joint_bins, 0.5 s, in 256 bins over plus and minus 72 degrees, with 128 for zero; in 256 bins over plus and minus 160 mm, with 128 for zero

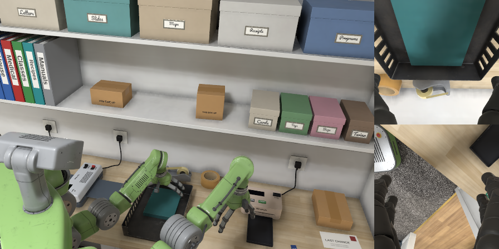R joints -14 59 46 10 120 149 138, 661 -50 243, 2 2 -100, 100 -8 2, 126, tips 18 -74 147, 18 74 147, -18 74 147, -18 -74 147. L joints 14 1 74 44 125 126 72, 587 372 108, 24 24 -94, -70 71 0, 126, tips 18 94 133, 18 -94 134, -18 -94 134, -18 94 134. Torso joints 685. Camera 11 -675 1151, 48 72 -49, 84 -54 3

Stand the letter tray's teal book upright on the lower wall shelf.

128 127 129 128 128 128 128 255 128 128 128 128 128 128 128 128 128 128 128 128 135 157 93 111 145 114 134 255 128 128 128 128 128 128 128 128 128 128 128 128 128
